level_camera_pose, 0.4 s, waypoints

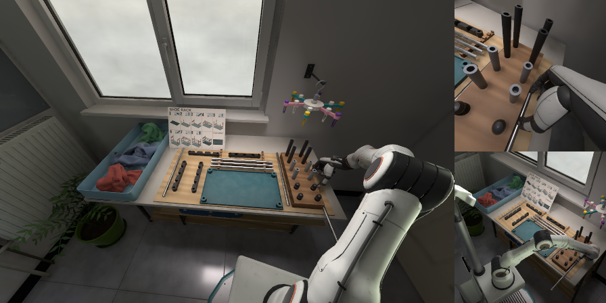R 521 726 544, -28 94 -20, 8 23 97, 50, tips 21 17 177, 21 115 177, 9 62 105, -14 57 93, -30 55 85. Base. Camera 770, 0 68 73, 100 0 0
R630682386472594480508523597050t500500500i500500500m500500500r500500500l500500500 B500500500

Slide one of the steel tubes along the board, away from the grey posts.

R630682382472594479508524597050i500500501l500500499
